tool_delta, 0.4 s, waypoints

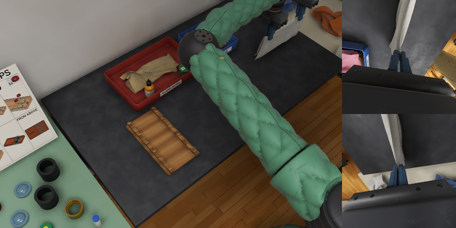R 543 965 1213, 6 99 -8, -62 10 78, 2. L 394 963 1092, 6 100 -8, 62 -10 -78, 8. Base. Camera 1091, 0 81 59, 100 0 0

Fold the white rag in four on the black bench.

R500496504498500500498 L500505504502500500493
